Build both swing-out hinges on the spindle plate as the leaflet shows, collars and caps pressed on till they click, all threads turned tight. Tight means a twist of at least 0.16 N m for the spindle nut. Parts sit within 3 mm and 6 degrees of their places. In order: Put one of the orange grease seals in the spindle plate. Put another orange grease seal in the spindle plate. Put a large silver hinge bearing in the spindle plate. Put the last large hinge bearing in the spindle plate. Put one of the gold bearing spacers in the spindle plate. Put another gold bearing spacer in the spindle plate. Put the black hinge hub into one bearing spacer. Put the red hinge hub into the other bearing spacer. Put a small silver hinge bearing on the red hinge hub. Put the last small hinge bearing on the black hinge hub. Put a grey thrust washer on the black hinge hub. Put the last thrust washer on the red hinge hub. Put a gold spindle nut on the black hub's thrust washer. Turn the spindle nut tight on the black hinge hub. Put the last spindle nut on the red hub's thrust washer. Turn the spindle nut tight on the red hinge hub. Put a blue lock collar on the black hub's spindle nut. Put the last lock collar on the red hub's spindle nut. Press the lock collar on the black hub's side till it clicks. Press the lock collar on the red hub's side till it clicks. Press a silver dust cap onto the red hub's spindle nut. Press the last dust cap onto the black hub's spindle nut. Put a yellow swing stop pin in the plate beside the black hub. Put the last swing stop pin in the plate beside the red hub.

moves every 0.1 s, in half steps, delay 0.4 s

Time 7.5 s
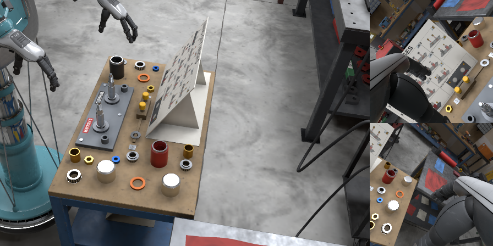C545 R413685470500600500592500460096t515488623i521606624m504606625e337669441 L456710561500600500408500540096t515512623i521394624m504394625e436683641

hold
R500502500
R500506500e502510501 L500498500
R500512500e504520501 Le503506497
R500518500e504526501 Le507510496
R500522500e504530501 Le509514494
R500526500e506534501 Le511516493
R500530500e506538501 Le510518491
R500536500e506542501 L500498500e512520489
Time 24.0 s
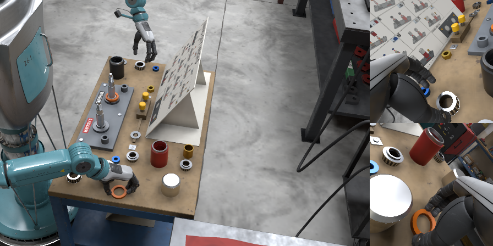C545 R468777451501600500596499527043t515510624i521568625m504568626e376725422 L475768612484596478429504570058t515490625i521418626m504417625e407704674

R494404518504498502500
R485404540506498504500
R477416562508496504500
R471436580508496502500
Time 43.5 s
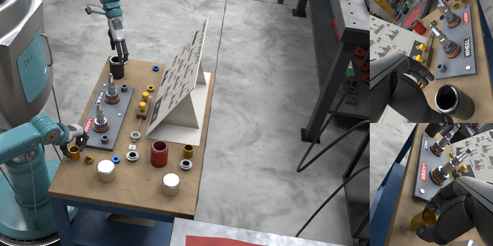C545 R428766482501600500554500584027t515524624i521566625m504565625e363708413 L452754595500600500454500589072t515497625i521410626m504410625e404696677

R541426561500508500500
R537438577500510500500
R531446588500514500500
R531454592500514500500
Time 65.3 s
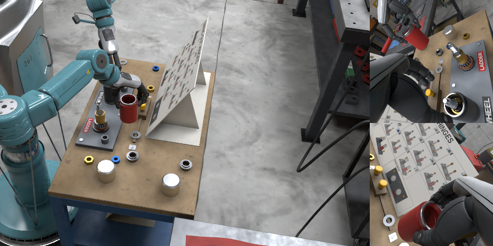C545 R466729502501600500590500543049t515514625i521579625m503578625e408682428 L450737553502600502454499589070t515496625i521411626m504411626e443708644

R458516527500492500500
R480526512502496502500
hold
hold
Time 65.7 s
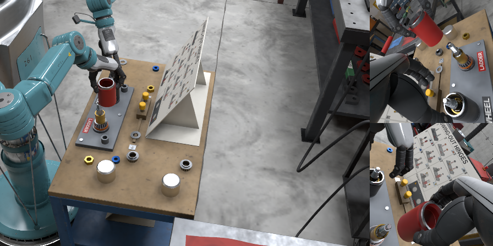C545 R448724514500600500585500553049t515514624i521579625m503578626e410678430 L450737553502600502454499589070t515496625i521411626m504411626e442708644

R500496502
hold
R500496500
hold
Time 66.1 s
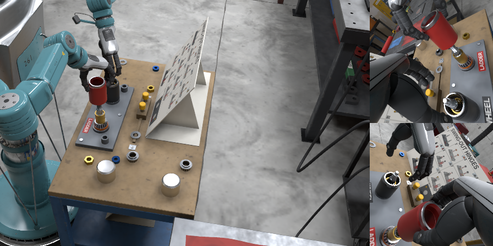C545 R445728516500600500584500555049t515514624i521579625m503578626e411680430 L450737553502600502454499589070t515496625i521411626m504411626e442708644

Lt500502500i499497500m500505499
Lt500507500i497492500m500523490
Lt500512499i495487499m501538472
Lt500514498i495487498m502538459
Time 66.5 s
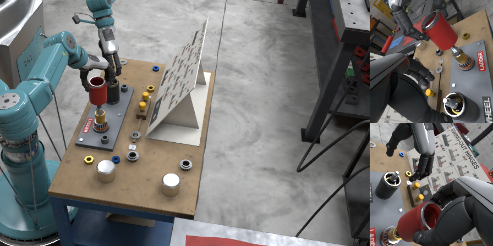C545 R445728516500600500584500555049t515514624i521579625m503578626e411680430 L450737553502600502454499589070t515496625i521411626m504411626e442708644

Lm503522461
Lm502508477
Lm500501491
Lt500501500m500500497
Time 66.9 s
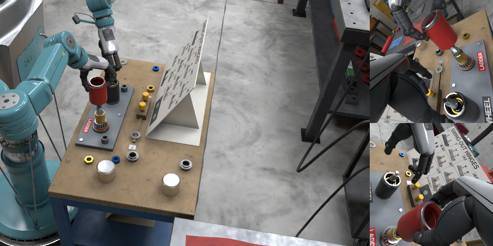C545 R445728516500600500584500555049t515514624i521579625m503578626e411680430 L450737553502600502454499589069t515507624i517397625m505449599e442708644

Lm500500498
hold
hold
R500508500496500498500 L500490516500496500500t500492502i500508502
R500522500 L503486536500492500500t500486502i500514502
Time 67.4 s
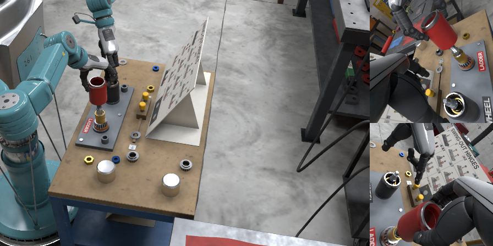C545 R445728516500600500584500555049t515514624i521579625m503578626e411680430 L450737553502600502454499589072t515513623i515394624m506456575e442708644

R500536502e506516504 L515510560498486500500t500485500i500516498
R500546502498500500500e506522502 L523540578498482500500t500489496i500512494
R500554500e506530504 L527554590500480500500t500491491i500510487
R498556500e502534498 L525556592500480500500t501488484i501510485
R498558500e502536500 L519556594498478500500t501490486i500503492
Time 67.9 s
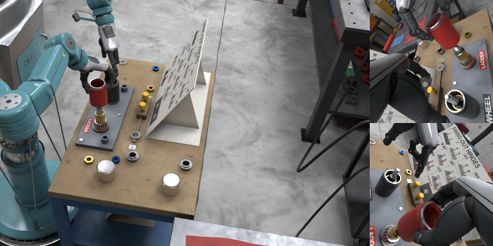C545 R445732516501600499584500555049t515514624i521579625m503578626e412683431 L451736558502600502451499587057t515503625i515405626m506456574e438707650

R498556500e502536504 L510556596498478500500t500495491i500503494
R500554500e500536502 L500556596500480500500t499499499i499501500
R500550500e500530504 L492556596500480500500t500495500i501506498m500500498
R498538500e500524504 L491558594500478500500t500499500i500501500m500500499
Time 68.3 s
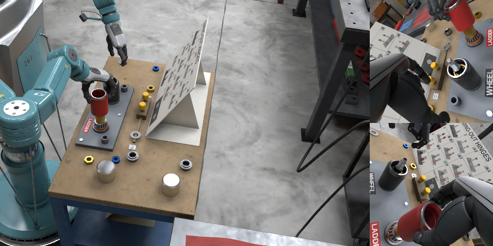C545 R445744516500600498584501555049t515514624i521579625m503578626e412690431 L456747576501600501439500579033t516487613i516421611m506456574e421705667

R498522502e500516502 L493558594498478500500t500495498i500504498m500500498
R500508500e498506498 L499556590498480500500t500502498i500498499m500500501
L505552586500480500500t500502499
L507542566500484500500
